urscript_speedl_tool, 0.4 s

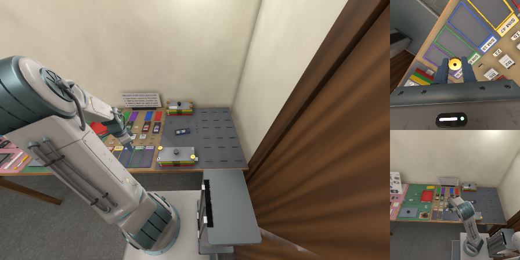R -356 583 408, -1 100 0, -70 -1 71, 24. Base. Head -91 47. Camera 704, 0 74 68, 100 0 0

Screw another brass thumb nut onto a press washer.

speedl(in_tool([-0.113, -0.237, 0.006, -0.01, 0.00, -0.72]), a=5)
rq_move(217)
set_base([0.000, 0.000, 0.000])
set_head([0.00, 0.00])
